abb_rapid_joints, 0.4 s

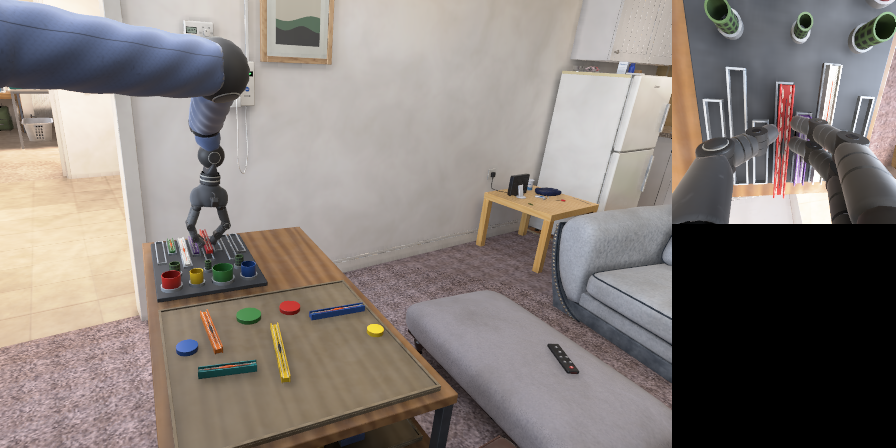R joints 88 8 -114 64 -67 13 6, 882 36 63, -8 5 -100, -80 60 10, 13, tips 0 -19 176, 15 17 178, -15 17 178. Torso joints 796. Base. Camera -40 -923 616, 82 45 -35, 50 -87 5
MoveAbsJ [87.6,7.6,-113.9,64.1,-66.7,13.5,5.5], vmax, fine, tool0;
g_MoveTo 13.5;
Set_thumb [0.0,-18.8,176.4];
Set_index [15.2,17.4,177.8];
Set_middle [-15.2,16.9,178.3];
Set_torso [796.2];
Set_base [0.0,0.0,0.0];

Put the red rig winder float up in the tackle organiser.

MoveAbsJ [87.1,7.5,-114.0,63.9,-66.0,12.8,5.4], vmax, fine, tool0;
g_MoveTo 0.0;
Set_thumb [0.0,-11.2,173.4];
Set_index [15.2,12.1,175.8];
Set_middle [-15.2,10.3,175.9];
Set_base [0.1,0.1,0.0];
